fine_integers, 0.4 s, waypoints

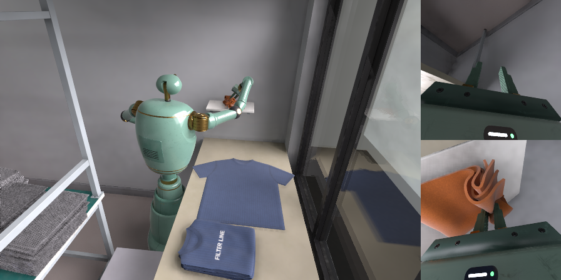R 617 -220 1230, 13 64 -76, -29 75 59, 13. L 353 206 834, 37 -20 -91, 48 88 0, 39. Base. Camera -1191 -948 1877, 79 40 -47, 46 -89 1
61657,-22044,123014,-3407,27345,9766,1295,35268,20564,83437,6779,26313,-1435,3895,0,0,0

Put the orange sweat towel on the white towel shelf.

61743,-22330,121885,-3319,27140,9517,777,35266,20560,83441,6779,26314,-1434,3895,-13,-7,0
